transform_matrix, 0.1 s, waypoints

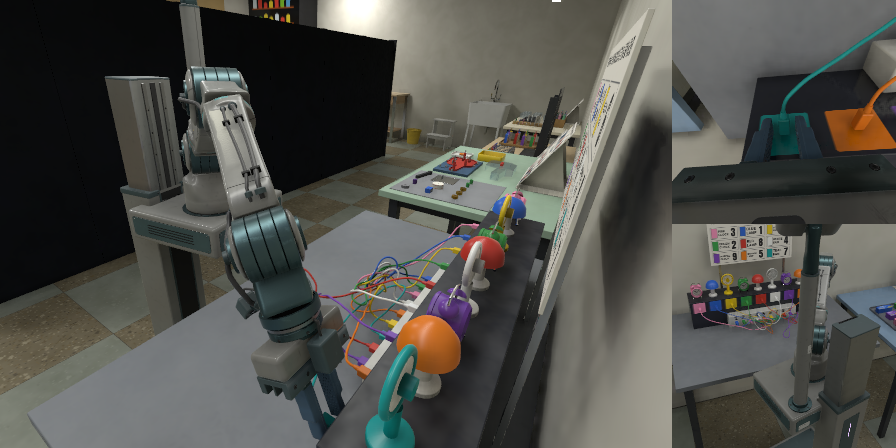R 632 -489 142, 39 -10 -91, 21 98 -1, 26. Camera 729 -752 526, -32 85 -42, 93 37 4
matrix: -0.895 0.214 0.392 0.632 0.191 0.977 -0.096 -0.489 -0.404 -0.010 -0.915 0.142; gripper: 0.026

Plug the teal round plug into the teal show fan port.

matrix: -0.896 0.213 0.389 0.620 0.192 0.977 -0.093 -0.485 -0.400 -0.009 -0.917 0.154
